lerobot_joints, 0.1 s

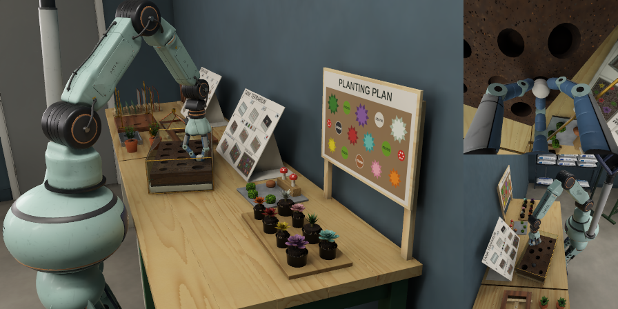R joints -35 35 104 -4 37 53, 405 287 88, 0 0 -100, 97 -26 0, 25, tips 0 -21 146, 18 10 146, -18 10 146. Torso joints 317. Base. Camera 60 -1293 626, 27 91 -32, 95 -30 -4
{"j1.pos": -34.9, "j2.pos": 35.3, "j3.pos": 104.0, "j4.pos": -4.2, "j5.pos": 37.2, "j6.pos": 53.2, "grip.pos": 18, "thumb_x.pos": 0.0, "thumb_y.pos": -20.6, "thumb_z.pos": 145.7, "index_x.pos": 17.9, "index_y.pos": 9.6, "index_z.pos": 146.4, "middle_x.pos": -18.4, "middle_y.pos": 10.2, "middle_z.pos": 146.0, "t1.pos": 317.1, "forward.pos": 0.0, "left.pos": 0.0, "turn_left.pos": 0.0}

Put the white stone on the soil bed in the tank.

{"j1.pos": -35.0, "j2.pos": 35.3, "j3.pos": 104.0, "j4.pos": -4.2, "j5.pos": 37.2, "j6.pos": 53.2, "grip.pos": 17, "thumb_x.pos": 0.0, "thumb_y.pos": -21.6, "thumb_z.pos": 145.7, "index_x.pos": 18.9, "index_y.pos": 10.6, "index_z.pos": 146.4, "middle_x.pos": -19.4, "middle_y.pos": 11.2, "middle_z.pos": 146.0, "t1.pos": 317.1, "forward.pos": -0.1, "left.pos": 0.0, "turn_left.pos": 0.0}
